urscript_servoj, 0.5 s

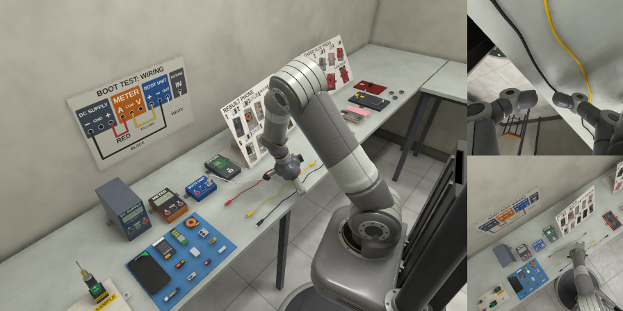R joints -9 32 -39 129 -12 43 8, 341 -238 844, -32 -22 -92, 69 -72 -7, 20, tips 0 -22 158, 30 125 157, 0 21 160, -30 125 157. Torso joints 717. Base. Camera 84 592 1721, 43 -64 -63, -85 -52 -6
servoj([-0.1609, 0.5519, -0.6835, 2.2429, -0.2150, 0.7548, 0.1342])
rq_move(222)
set_thumb([0.000, -0.022, 0.158])
set_index([0.030, 0.125, 0.157])
set_middle([0.000, 0.021, 0.160])
set_ring([-0.030, 0.125, 0.157])
set_torso([0.717])
set_base([0.000, 0.000, 0.0000])

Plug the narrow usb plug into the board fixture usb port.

servoj([-0.1544, 0.5589, -0.6785, 2.2334, -0.2118, 0.7577, 0.1299])
set_thumb([0.000, -0.023, 0.158])
set_index([0.030, 0.124, 0.157])
